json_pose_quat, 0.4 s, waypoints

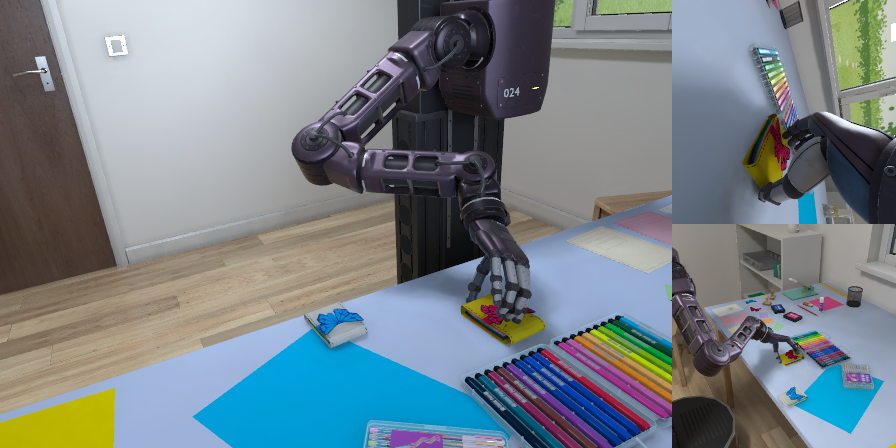R 421 -331 23, 18 -49 -85, 98 5 17, 65, tips 12 0 104, 17 80 105, 3 76 105, -10 76 102, -23 77 91. Camera 858 -744 408, -84 36 -40, 43 90 -8
{"arm": {"position": [0.421, -0.331, 0.023], "rotation": [0.244, 0.678, 0.684, -0.115], "gripper": 0.065, "thumb": [0.012, 0.000, 0.104], "index": [0.017, 0.080, 0.105], "middle": [0.003, 0.076, 0.105], "ring": [-0.010, 0.076, 0.102], "little": [-0.023, 0.077, 0.091]}}

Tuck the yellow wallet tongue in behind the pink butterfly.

{"arm": {"position": [0.412, -0.331, 0.017], "rotation": [0.240, 0.677, 0.685, -0.120], "gripper": 0.056, "thumb": [0.012, 0.009, 0.104], "index": [0.017, 0.075, 0.105], "middle": [0.003, 0.073, 0.105], "ring": [-0.010, 0.073, 0.102], "little": [-0.023, 0.075, 0.092]}}
